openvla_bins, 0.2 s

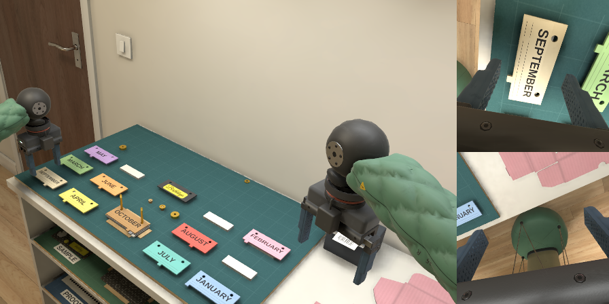R 174 175 736, -6 86 51, 64 43 -64, 110. L -554 43 1311, -6 86 51, 62 -37 69, 70. Camera 1606, 6 -86 -51

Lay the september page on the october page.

128 128 128 128 128 128 255 128 131 130 128 128 128 162
